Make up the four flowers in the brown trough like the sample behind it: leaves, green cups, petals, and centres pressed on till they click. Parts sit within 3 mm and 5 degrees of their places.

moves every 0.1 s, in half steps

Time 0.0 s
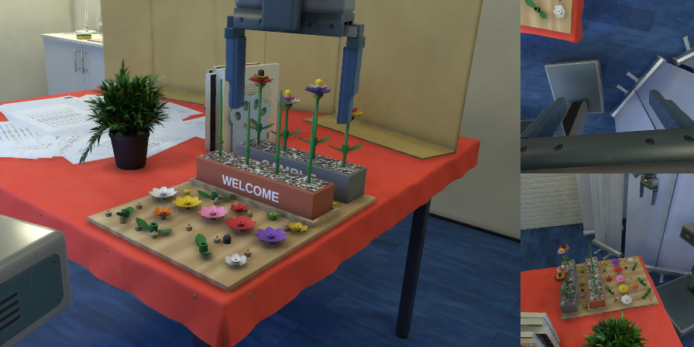C520 R508532384500600500591500459110e462448314

hold
B505500500
B516500500
B531500500
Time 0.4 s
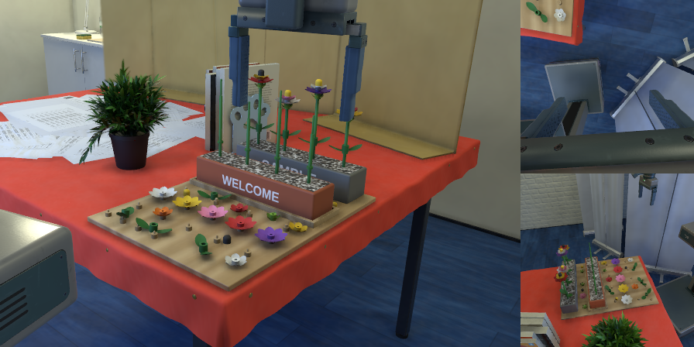C520 R509531387500600500591500459110e463448316

B545500500
B553500501
B556500501
B554500501
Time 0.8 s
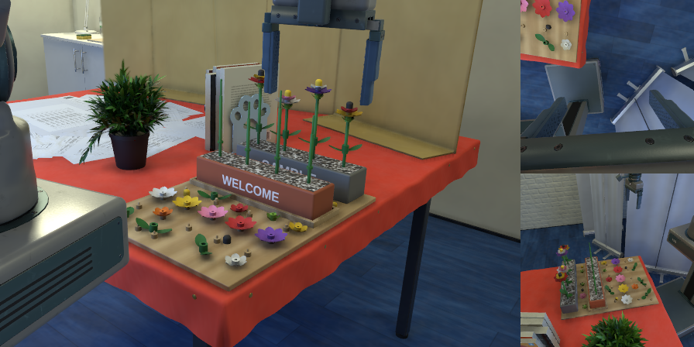C520 R519532409500600500591500459110e472448336

B548500500
B536500500
B521500500
hold
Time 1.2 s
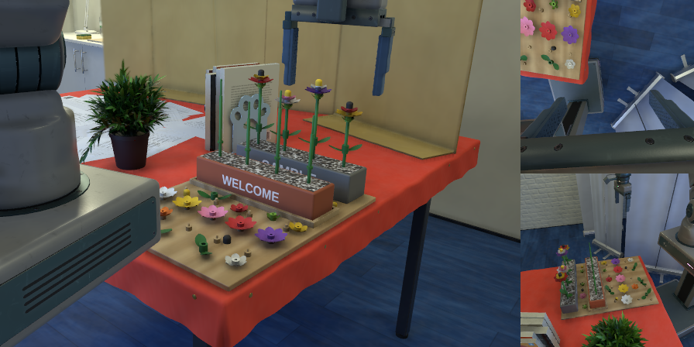C520 R525532422499600500591500459110e479448351

hold
hold
hold
hold
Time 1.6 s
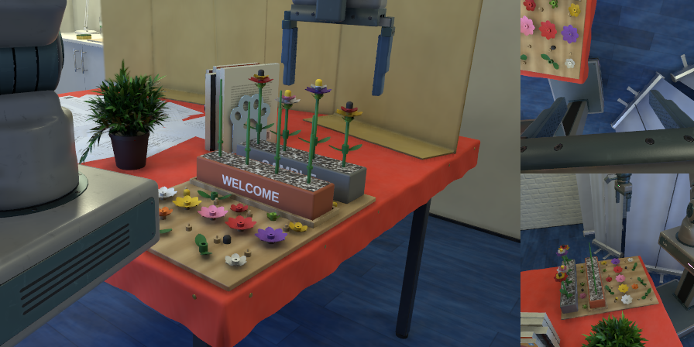C520 R524532421500600500591500459110e479448351

hold
R492496523500506500500
R482490552498516502500
R472484581495526503500
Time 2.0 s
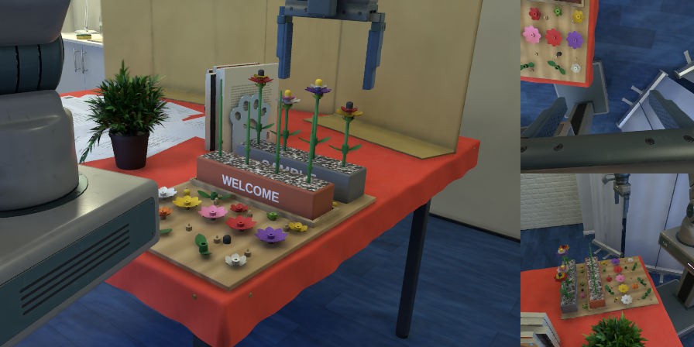C520 R522531426499600499589501454110e480446356

R467482600493536503500
R463480608493542503500
R461478609495546505500
R459478607495550507500
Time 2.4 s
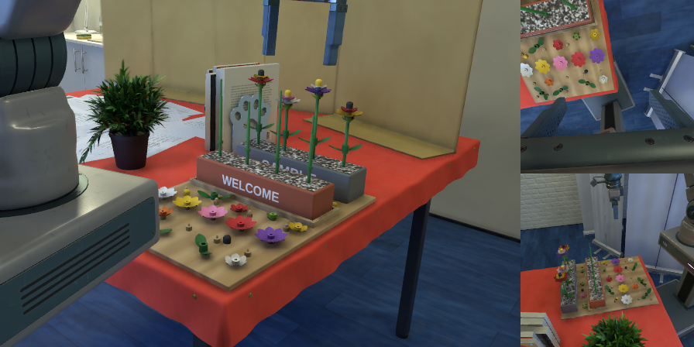C520 R514526452494600495567500426110e482440377

R461480607495552507500
R461480607495554507500
R462480605497554510500
R461480607498552510500
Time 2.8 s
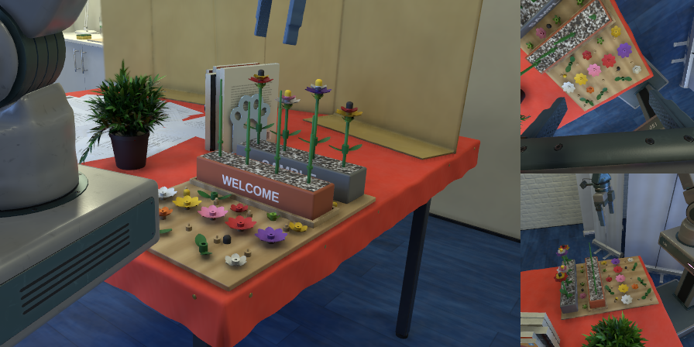C520 R507522472486599494537500407110e486441396

R461480609498552510500
R461480611501552508500
R461478611501548508500
R461478609501544508500
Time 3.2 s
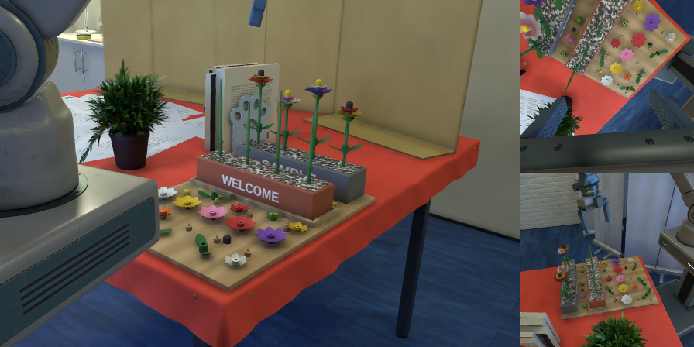C520 R497517499478598500496500400110e488446413

R463480608503540509500
R468484588503530507500
R478488563502520502500
R489492533502510500500
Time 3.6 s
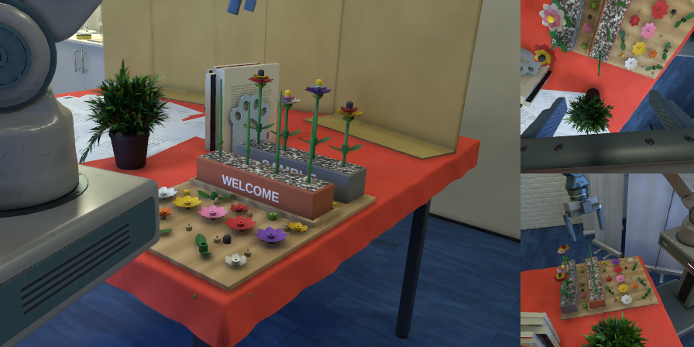C520 R491514517475597506476500403110e487450427

R498498510
R502500500
R500500500500500500500
hold
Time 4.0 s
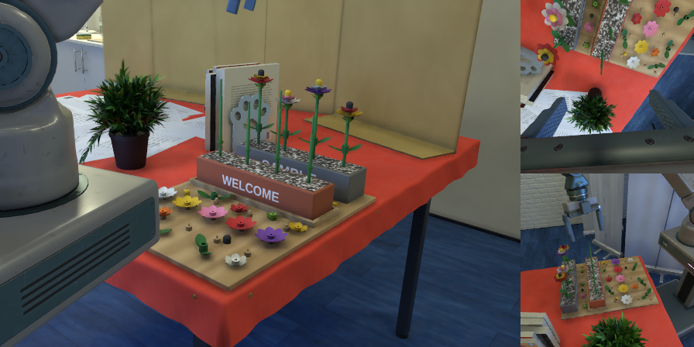C520 R491514517475597506475500403110e487451428

R503502496500498500500
R520518489500492498500
R539536482499484496460
R555560474499472492460
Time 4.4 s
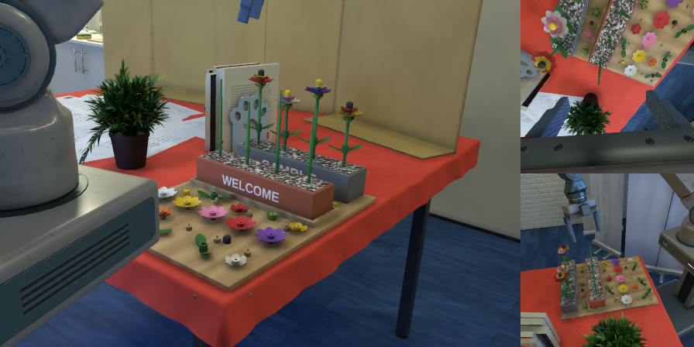C520 R497519514477597504484500401086e489452428

R563578469500460490460
R568586468500454488460
R565588470500452486463e531532497
R563586469502450486500e527528494
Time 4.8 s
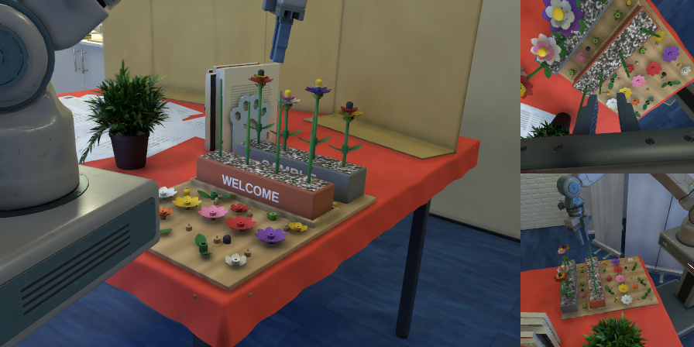C520 R510536508484599498514500401025e497460426

R561582471504450486500e530530490
R563580473504450486500
R559582475506450487500
R560584475508450487500
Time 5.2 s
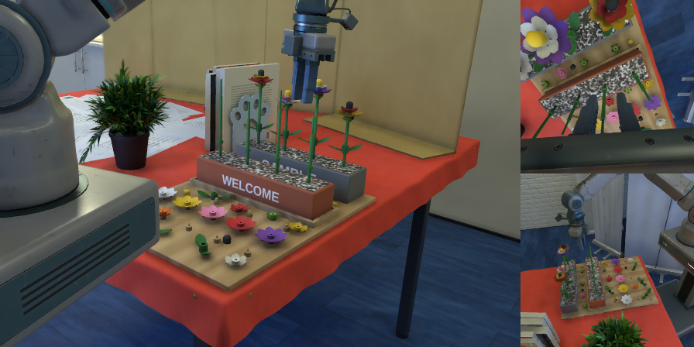C520 R524556502496600498554501416025e504467423

R563586473508452489500
R565586471508454489500
R561584473507460491500
R548570479507470495500
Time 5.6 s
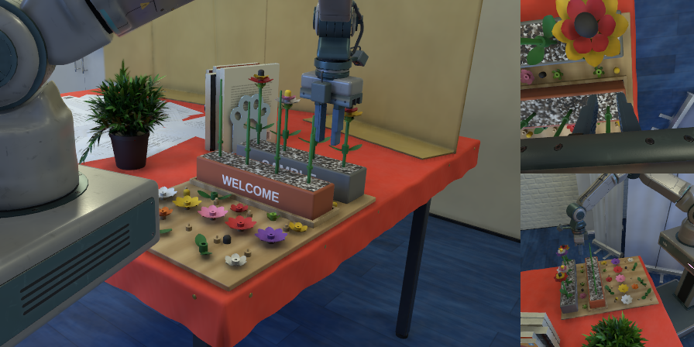C520 R536573496502600503577501436025e512478418

R535550485505480497500
R519526493503490496500
hold
hold
hold
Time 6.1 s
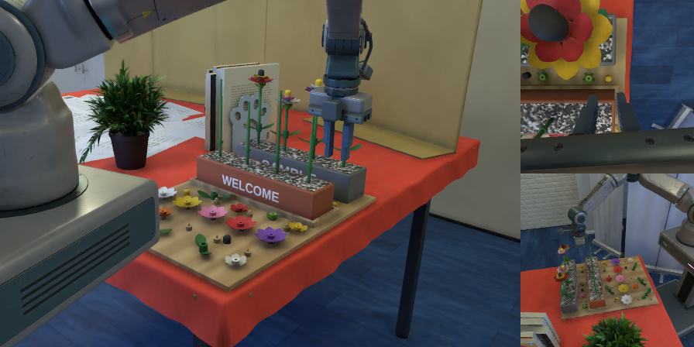C520 R541580494503600506582501443025e515482416

R502532500
R504564503
R504576503
R504568503
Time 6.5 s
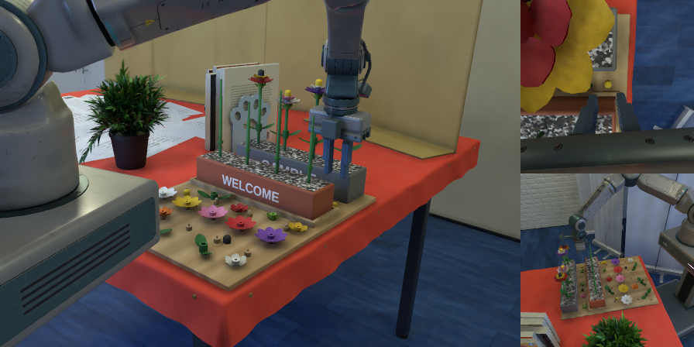C520 R542589495503600506582501443025e517489418

R502562502
R500558502
R500550500
R502542498
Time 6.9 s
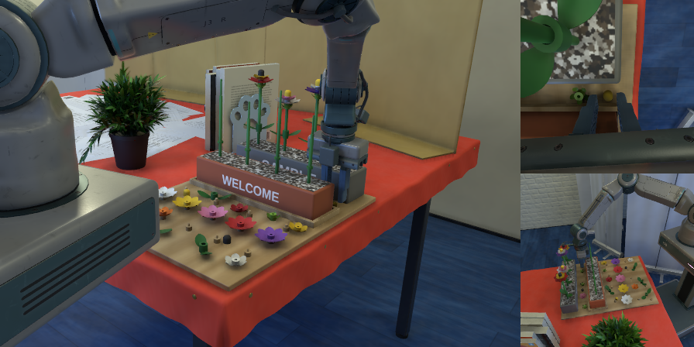C520 R542603495503600506582501443025e518497421

R502524500
hold
hold
R498498500500500500486
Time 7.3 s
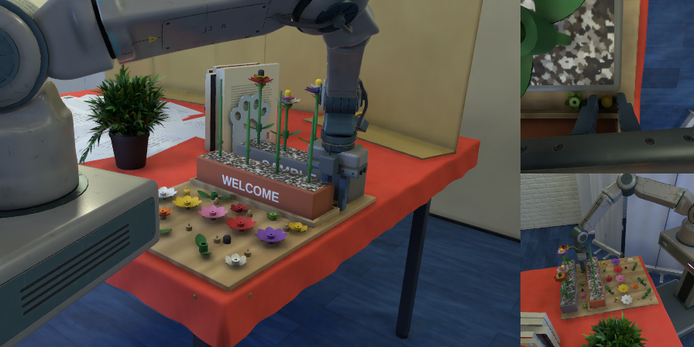C520 R542606495503600506582501443025e519499422

R500500500
R500500500
hold
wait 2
R498474498500498500500
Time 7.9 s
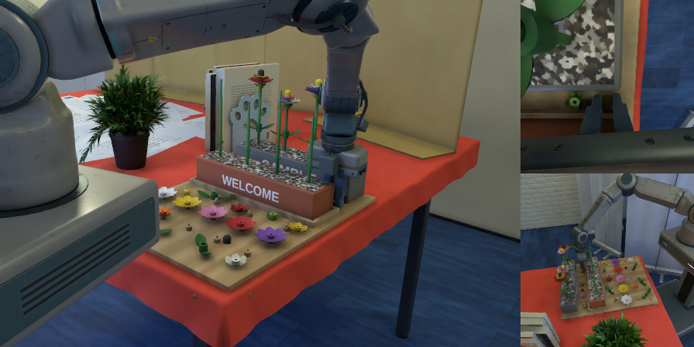C520 R542607495503600506582501443013e519499422

R498446498500494500500
R497418495500490500500e491444482
R495404495500486500500
R491392493500480500500
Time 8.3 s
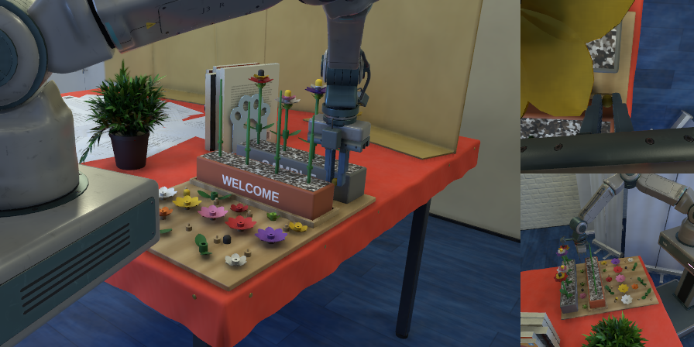C520 R541593494503600506585501448013e517488418

R490388488500476500500
R486386486500474500500
R481388481498474502500
R472392471498472502500
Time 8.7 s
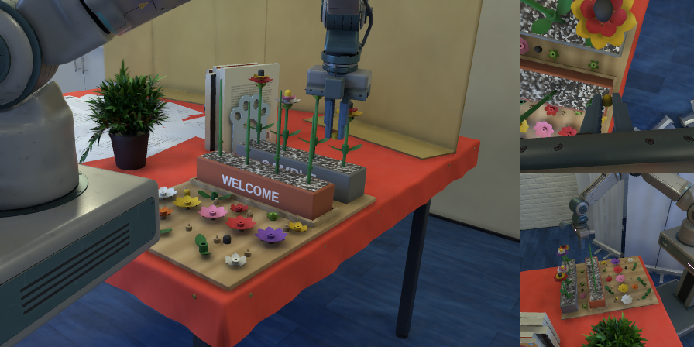C520 R539569492502600507593500464013e513475409

R461404462500472500500
R447434447500472500500
R437468436500472502500
R434512431500472502500
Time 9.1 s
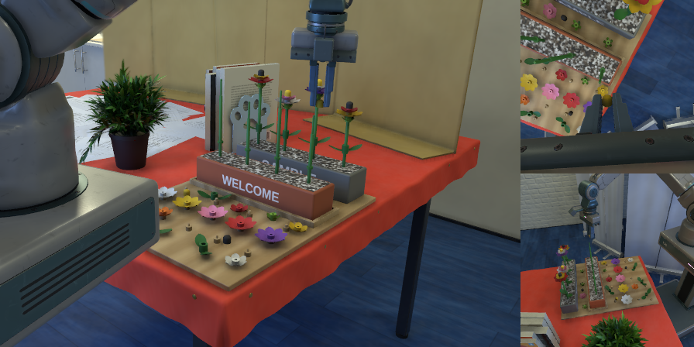C520 R529551482501600507599500485013e508463396

R434548431500470500500
R435570435500470500500
R439578438498470500500
R442584441498470502500
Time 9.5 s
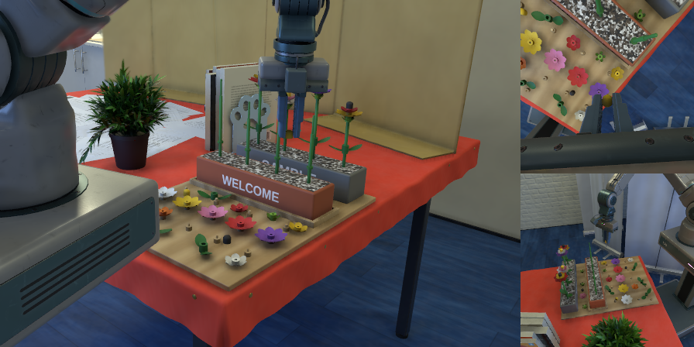C520 R513564466500600507599500510013e507462386

R444586443500472502500
R448588445500474500500
R449590448500476500500
R456596457500476500500
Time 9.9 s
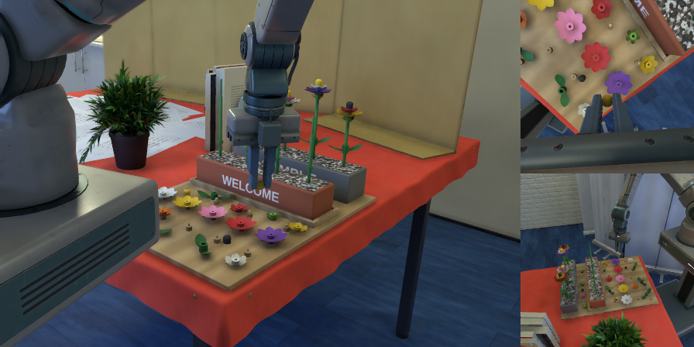C520 R503581456498600506596500528013e510468384

R463598462500478500500
R476584474500484500500
R488564486500490500500
R497534495
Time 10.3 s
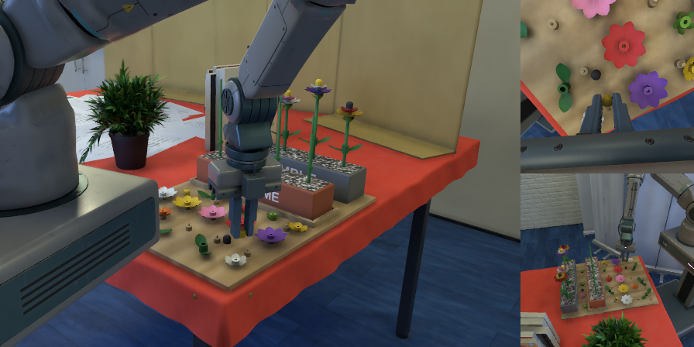C520 R496601449497600507591500542013e517480387

hold
hold
hold
R500500500
R500504502
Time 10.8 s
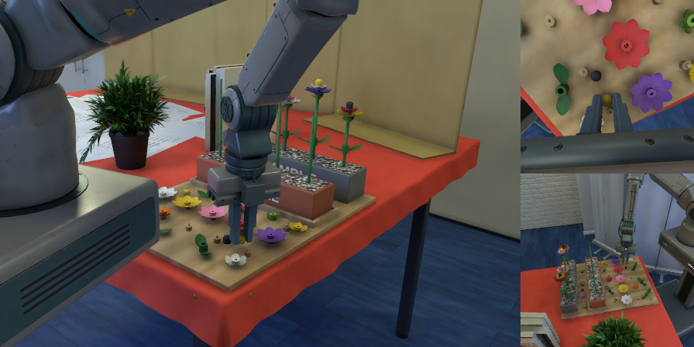C520 R496603448497600507591500542013e517481387

R500512502
R500516502
R500516502
R500510500
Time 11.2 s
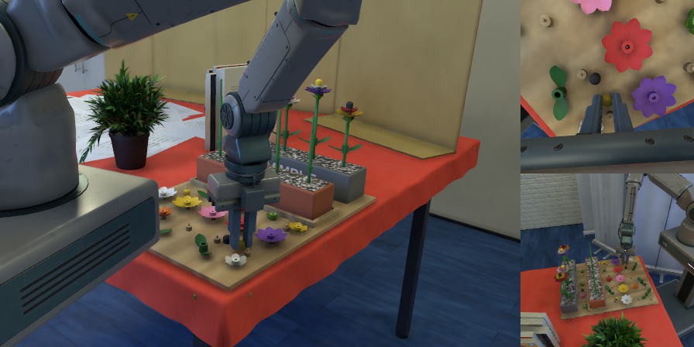C520 R496606449497600507591500542013e519484388

R500504500
hold
hold
R500502500500500500511
hold
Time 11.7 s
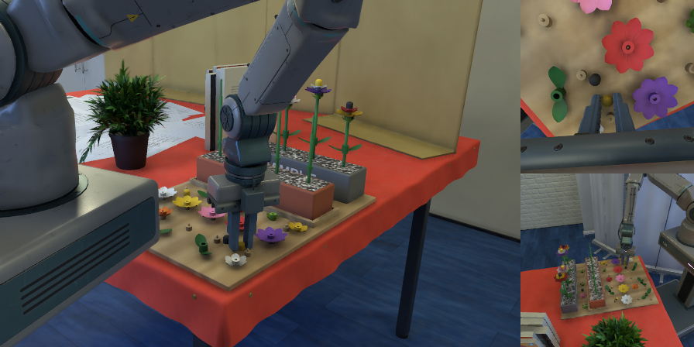C520 R496606449497600507591500542024e519484388

R500500500
hold
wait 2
R502472502500504500500e488470500
R505440507500510500512
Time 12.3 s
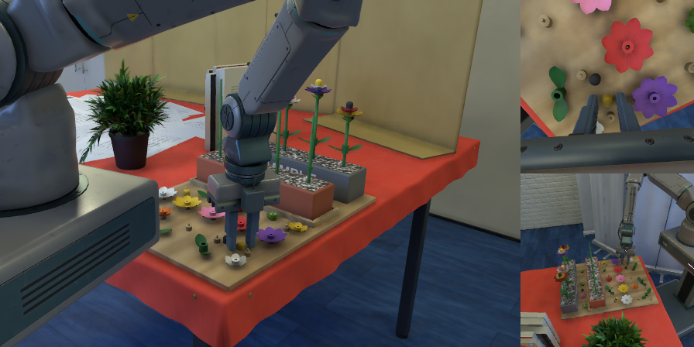C520 R496604449497600507591500541024e518482388

R513412520500518500500
R523398536500528500500
R535396550502536500500
R540400559502540500500
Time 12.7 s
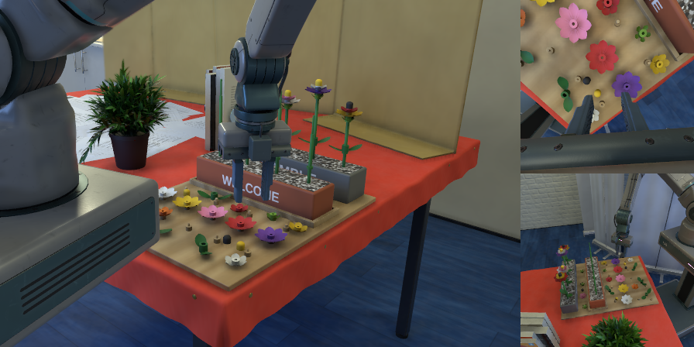C520 R501583456499600507597499523036e510467386

R545404564502544500500
R548408570502546500500
R550412572500546500500
R551416575500546498500
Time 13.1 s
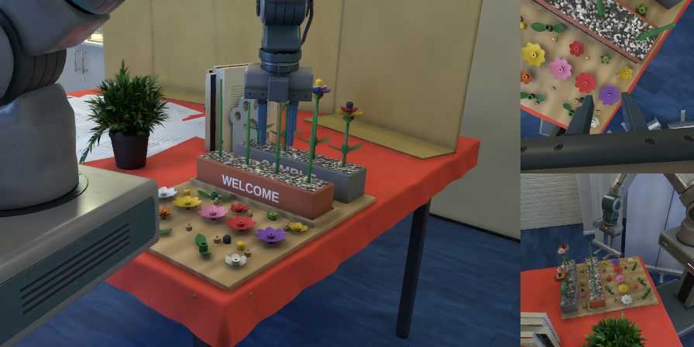C520 R511563470501600508599500489036e505460391

R555424579502546498500
R558436584502546498500
R560468584500542498500
R557506579500538498500
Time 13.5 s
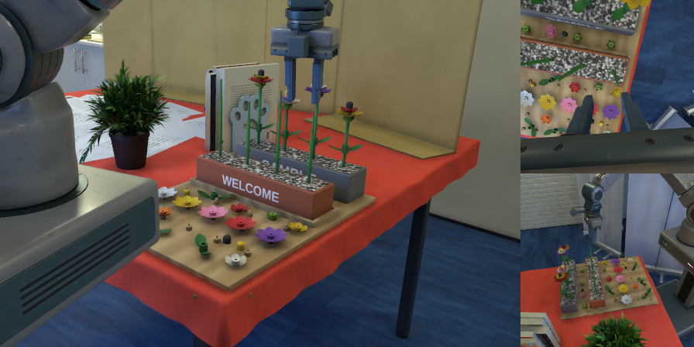C520 R522550486505600508591499459036e504460404

R547552564500536498500
R535588546500534498500
R522592528502526498500
R510574512502516498500
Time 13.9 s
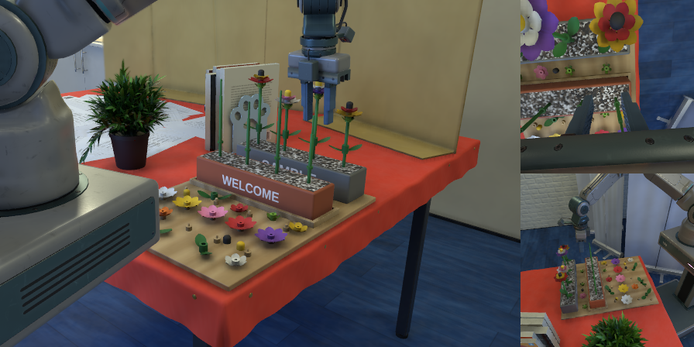C520 R531565499507600506576498435036e509471417

R504542501500508498500
hold
hold
hold
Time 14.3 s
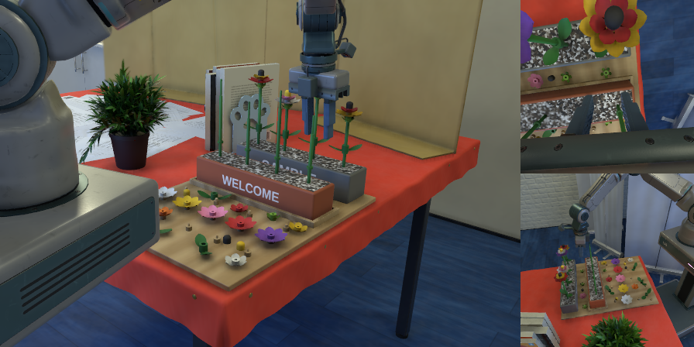C520 R532570499508600505574498433036e510473419

hold
R502532502
R503562505
R505572507
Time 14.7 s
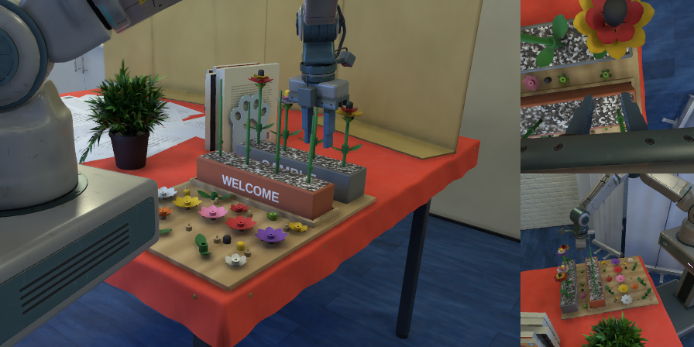C520 R532577499508600505574498433036e511477421

R505566507
R503562505
R504560503
R503556505
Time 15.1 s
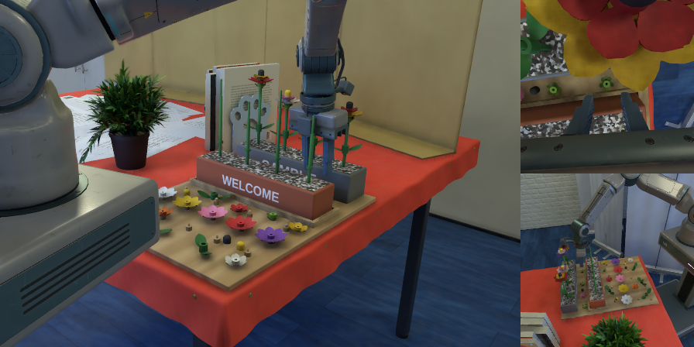C520 R533591501508600505574498433036e514486425

R504552503e504528517
R502548502
R502544502
R504538503
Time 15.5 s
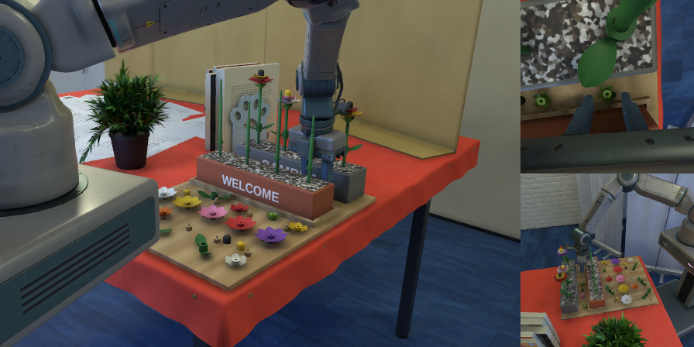C520 R534602501508600505574498433036e514492428

R504534503
R500520502
R500506502
hold
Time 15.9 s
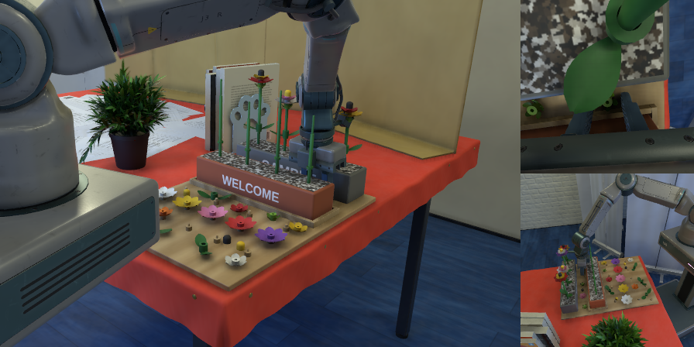C520 R534606502508600505574498433036e515496429

R500500500500500500487
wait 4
R500500500500500500496
hold
hold
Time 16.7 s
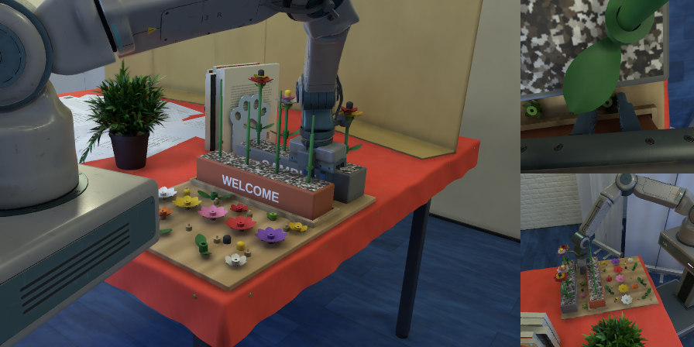C520 R534607502508600505574498433026e515496429

R498474500500500500508
R496448497
R495426493
R493414491500500500500
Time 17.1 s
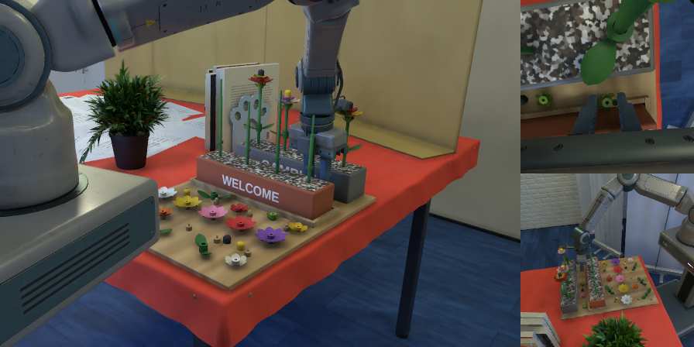C520 R534599501508600505574498433026e514489427

R493400493
R493392493
R493386491
R492386489500498502500e475434468
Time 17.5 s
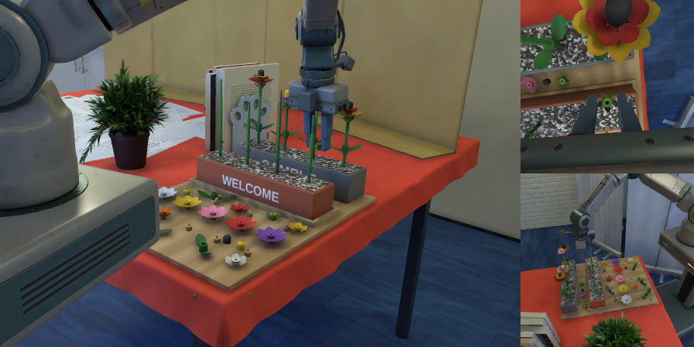C520 R532577500508599506574498433026e510475420

R479396481500490502500
R464410470500482500500
R442442455500476500500
R422472440500472500500
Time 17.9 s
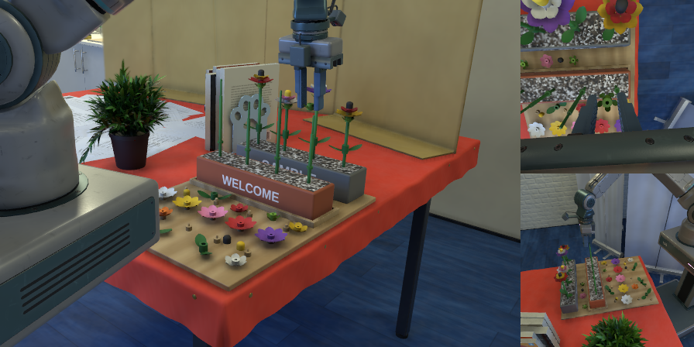C520 R524555493507599507582498442026e504461410

R411490434500468500500
R407498431498466502500
R408504429498464502500
R407514431500462502500
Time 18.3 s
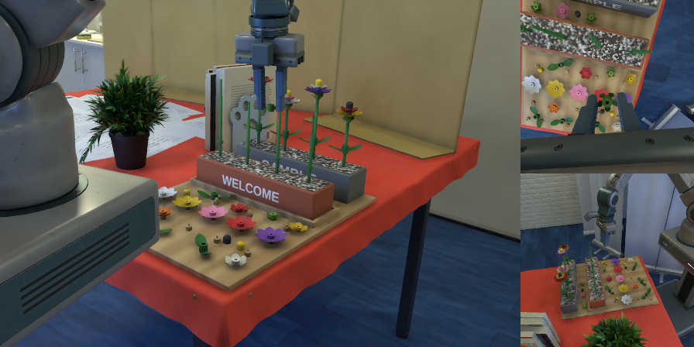C520 R505553478506599508593498465026e498451397

R411532434500460502500
R420552439500460502500
R433574451500462500500
R446592459500462500500
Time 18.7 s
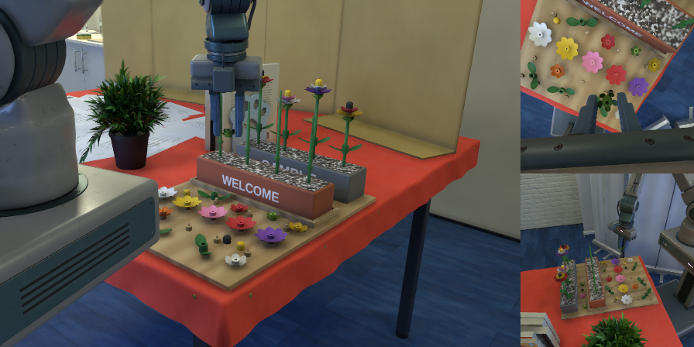C520 R487564465503599510600498493026e496450393

R458604471500464502500
R471608479500466502500
R480612485500468500500
R487610490500472498500
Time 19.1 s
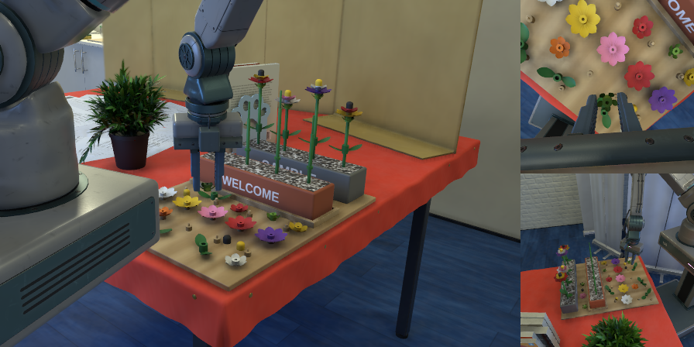C520 R480584461500599510599499517026e507463403

R493592495500480498500
R498566498500486498500
R500534500
R500510500500498500500
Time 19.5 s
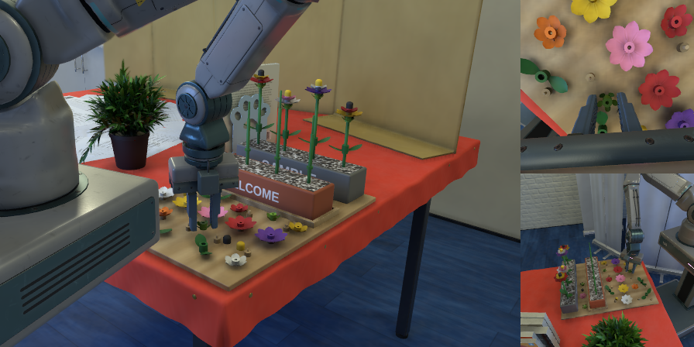C520 R479602460499599511595498531026e515478409

hold
R500498500
hold
hold
R500508500
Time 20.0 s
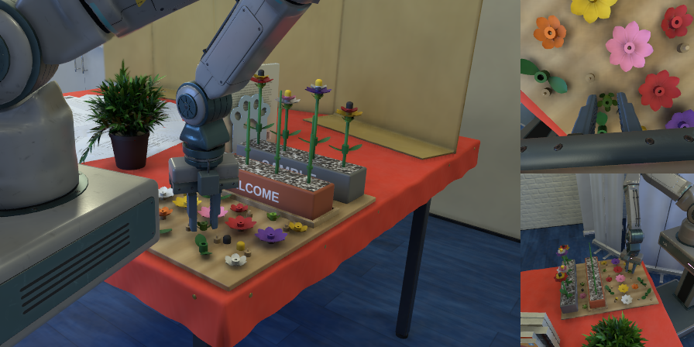C520 R479603460499599511595498531026e514478409

R502516500
R502518500
R500512500e501510508
R498506500
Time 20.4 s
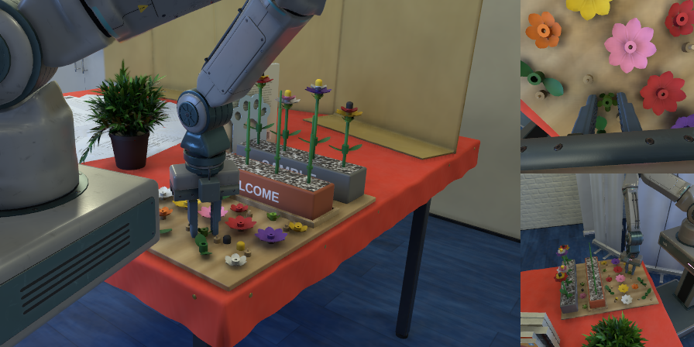C520 R479606460499599510595498531026e516481410

hold
hold
R500502500500500500510
hold
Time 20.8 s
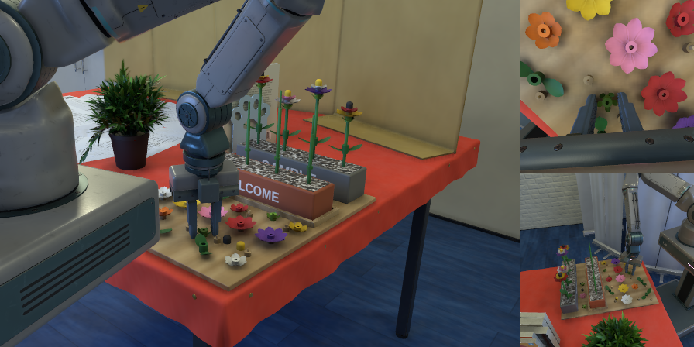C520 R479606460499599511595498531028e516481410

hold
hold
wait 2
R502472502500504500500e494480487
R503442507500510500483e491466466
